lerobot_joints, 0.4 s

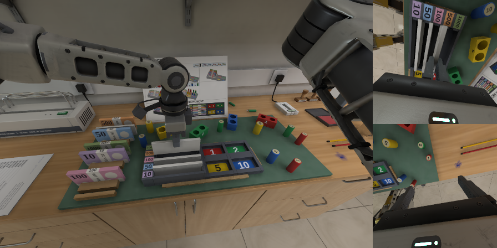R joints 110 0 90 83 70 93 97, 381 -527 221, 0 0 -100, 0 -100 0, 110. L joints 110 9 -109 92 110 -74 -13, 411 -18 121, 0 0 -100, 100 -1 0, 8. Torso joints 432. Base. Camera 124 -12 435, 76 -10 -65, -13 -99 0
{"right_j1.pos": 110.3, "right_j2.pos": 0.3, "right_j3.pos": 89.7, "right_j4.pos": 82.5, "right_j5.pos": 69.9, "right_j6.pos": 92.7, "right_j7.pos": 96.6, "right_grip.pos": 100, "left_j1.pos": 110.0, "left_j2.pos": 9.0, "left_j3.pos": -109.2, "left_j4.pos": 92.5, "left_j5.pos": 109.8, "left_j6.pos": -74.4, "left_j7.pos": -13.2, "left_grip.pos": 7, "t1.pos": 432.4, "forward.pos": 0.0, "left.pos": 0.0, "turn_left.pos": 0.0}

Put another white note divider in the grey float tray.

{"right_j1.pos": 110.3, "right_j2.pos": 0.3, "right_j3.pos": 89.7, "right_j4.pos": 82.5, "right_j5.pos": 69.9, "right_j6.pos": 92.8, "right_j7.pos": 96.7, "right_grip.pos": 100, "left_j1.pos": 109.3, "left_j2.pos": 8.9, "left_j3.pos": -109.5, "left_j4.pos": 92.5, "left_j5.pos": 109.1, "left_j6.pos": -73.7, "left_j7.pos": -13.1, "left_grip.pos": 0, "t1.pos": 432.4, "forward.pos": -0.1, "left.pos": 0.0, "turn_left.pos": 0.0}
